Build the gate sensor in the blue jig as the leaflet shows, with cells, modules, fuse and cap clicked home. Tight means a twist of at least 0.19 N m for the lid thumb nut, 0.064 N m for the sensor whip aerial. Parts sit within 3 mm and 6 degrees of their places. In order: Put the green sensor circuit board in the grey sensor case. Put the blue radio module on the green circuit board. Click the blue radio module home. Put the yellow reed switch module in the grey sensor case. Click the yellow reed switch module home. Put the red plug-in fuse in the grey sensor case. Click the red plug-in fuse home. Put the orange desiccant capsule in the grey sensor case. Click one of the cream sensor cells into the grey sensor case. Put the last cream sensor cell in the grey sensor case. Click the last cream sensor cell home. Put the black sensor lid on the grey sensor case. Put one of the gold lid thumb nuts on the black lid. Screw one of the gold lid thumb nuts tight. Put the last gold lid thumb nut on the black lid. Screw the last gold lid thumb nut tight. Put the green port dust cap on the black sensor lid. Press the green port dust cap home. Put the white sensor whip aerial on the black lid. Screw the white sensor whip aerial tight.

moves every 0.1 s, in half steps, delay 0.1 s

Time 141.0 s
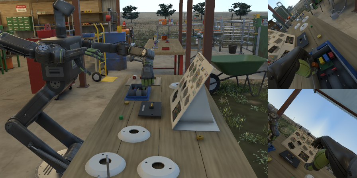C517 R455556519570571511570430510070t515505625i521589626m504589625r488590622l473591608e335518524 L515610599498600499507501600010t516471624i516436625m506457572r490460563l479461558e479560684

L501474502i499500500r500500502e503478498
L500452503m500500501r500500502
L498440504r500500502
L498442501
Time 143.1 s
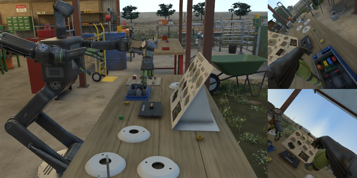C517 R455556519570571511570430510070t515505625i521589626m504589625r488590622l473591608e335519524 L515597599498600499507501600096t516512623i524394624m507394625r490460566l479461560e480553684

L500458517505472504500
L500464544505466504500t500486500i500513500m500512500
L500484572505464504500t500488500i500511500m500512500e490468574
L502494588505464504500t500486500i500513500m500512500
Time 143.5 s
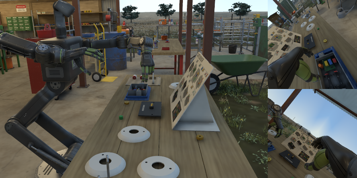C517 R455556519570571511570430510070t515505625i521589626m504589625r488590622l473591608e335518524 L515592603496600501491498600075t515497624i523406625m506406625r490460566l479461560e479548690

L501498590507466503500t500486500i500513500m500512500
L500500589508466504500t500496500i500511500m500511500
L502498588506466505500t500498500i500505500m500505500e473478569
L503500589506466505500t500498500i500504500m500505500
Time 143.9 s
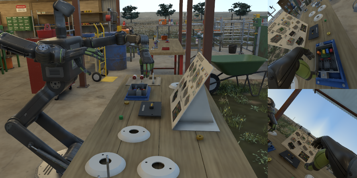C517 R455556519570571511570430510070t515505625i521589626m504589625r488590622l473591608e335518524 L515591622492600504465493593046t515483624i523422625m506421625r490460566l479461560e475543707

L501500590508466504500
L501498590507464503500t500498500
L501498590505464504500t501494499i500504499m500504499r500500498l500500498
L501500590506466505500t500498500i500501500m500501500r499500500l500500499
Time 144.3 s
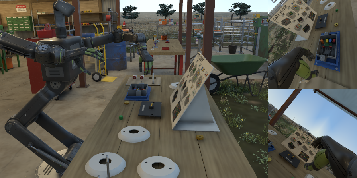C517 R455556519570571511570429510070t515505625i521589626m504589625r488590622l473591608e335518524 L514591644488599506439488579040t515481624i523426625m506426625r490460566l479461560e466540725

L503498589506466505500t500501500i500499500m500499500l501500500e462490550
L503498589508466504500r500500501l500500501e459490549
L503498589507466503500t500502500e460492544
L501500590507466503500
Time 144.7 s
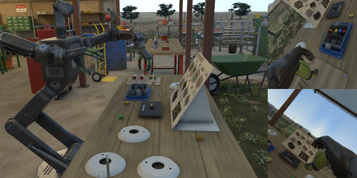C517 R455556519570571511570430510070t515505625i521589626m504589625r488590622l473591608e335518524 L514591663483598506422483560040t515481624i523426625m506426625r490460566l479461559e457539736

L501498590506466505500
L503500589506466505500
L503502586508466504500
L503512582508466504500
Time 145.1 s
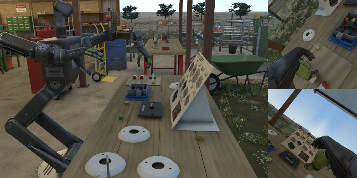C517 R455556519570571511570429511070t515505625i521589626m504589625r488590622l473591608e335518524 L514591680479598505411478540041t515481624i523425625m506425625r490460566l478461560e451539742

L502526570507468503500
L503550545504474502500
L502562516504482502500e501514502
L501544502501490502500e506502495
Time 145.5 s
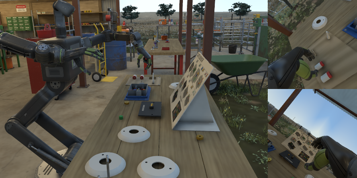C517 R455556519570571511570429511070t515505625i521589626m504589625r488590622l473591608e335518524 L513597694475597504405475518041t515481624i523425625m506425625r490460566l478461560e445542746

Le502500499
hold
hold
hold
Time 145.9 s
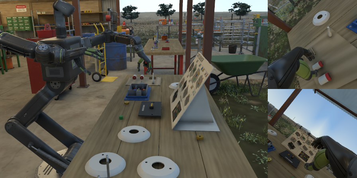C517 R455556519570571511570429511070t515505625i521589626m504589625r488590622l473591608e335518524 L513603695474597503404474513041t515481624i523425625m506425625r490460566l478461560e446543746

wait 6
L500524503500496500500
L498546504500494500500
L497550502
L498538501
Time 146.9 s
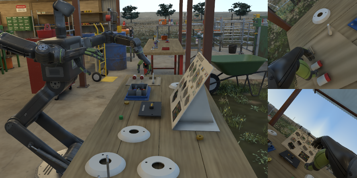C517 R455556519570571511570429511070t515505625i521589626m504589625r488590622l473591608e335518524 L513609695474597503404474511041t515481624i523425625m506425625r490460566l478461560e446546746

L500520500
L500506500
hold
hold
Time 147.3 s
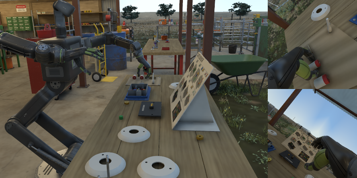C517 R455556519570571511570430511070t515505625i521589626m504589625r488590622l473591608e335518524 L513613695474597503404474511041t515481624i523425625m506425625r490460566l478461560e446546746

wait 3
Lt500495500i500504500m500504500
hold
Li500504500m500504500
Lt500496500i500504500m500504500
Li500504500m500504500
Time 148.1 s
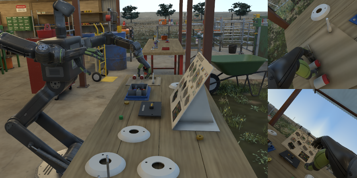C517 R455556519570571511570430511070t515505625i521589626m504589625r488590622l473591608e335518524 L513613695474597503404474511032t515476624i523429625m506429625r490460566l478461560e446547746

Lt500497500i500504500m500504500
Lt500501500i500504500m500504500
Li500504500m500504500
Li500504500m500504500
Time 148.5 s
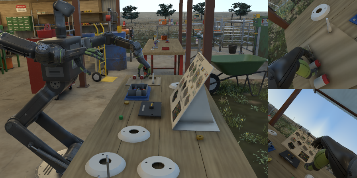C517 R455556519570571511570429511070t515505625i521589626m504589625r488590622l473591608e335518524 L513613695474597503404474511026t515475624i523434625m506434625r490460566l478461560e446547746

Li500504500m500504500
Li500504500m500505500
Lt500499500i501500500m499500500
Lt500492499i500502499m500502499r500500499l501500499
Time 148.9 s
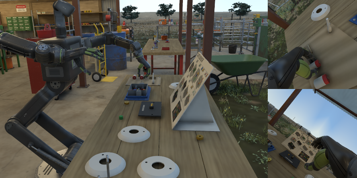C517 R455556519570571511570430511070t515505625i521589626m504589625r488590622l473591608e335518524 L513613695475597503404474511023t515477624i524438626m506438625r490460566l478461560e446546746

Lt501485497i499505498m500504497r500500497l501500497
Lt501482495i498508497m500508496
Lt501484496r500500497
Lt501484496i499509498m499509497r500500497l501500497
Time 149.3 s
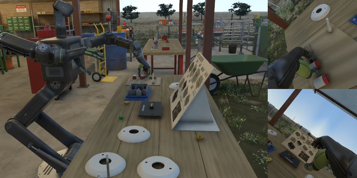C517 R455556519570571511570429511070t515505625i521589626m504589625r488590622l473591608e335518524 L513613695474597503404474511020t515473624i523438625m506438625r490460563l479461557e446547746

hold
Lr500500497
Lr500500497l500500498
hold
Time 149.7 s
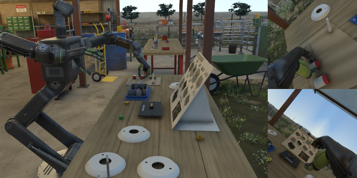C517 R455556519570571511570430511070t515505625i521589626m504589625r488590622l473591608e335518524 L513613695474597503404474511020t515474624i524439626m506439625r490460560l479461554e446546746

hold
Lr500499498l500499499
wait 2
L501482502i498509497m500508497r499499499l500499499
L500460500
